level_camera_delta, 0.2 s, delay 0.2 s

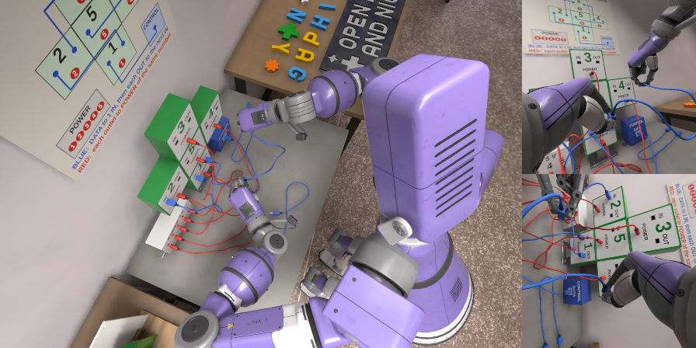R -51 835 492, -27 80 54, -93 -6 -37, 1, tips 15 36 124, 16 60 125, 6 45 62, -10 43 55. L -61 893 317, -17 61 78, 61 68 -40, 1, tips 14 -35 124, 16 -58 126, 7 -45 62, -10 -43 55. Base. Camera 1094, -1 93 36, 100 1 0

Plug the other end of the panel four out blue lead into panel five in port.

R494494489500484502499t502521491i504480492m500500500r500500500 L490486498512498517499t501488496i502512496m500500500r500500500 B500500500
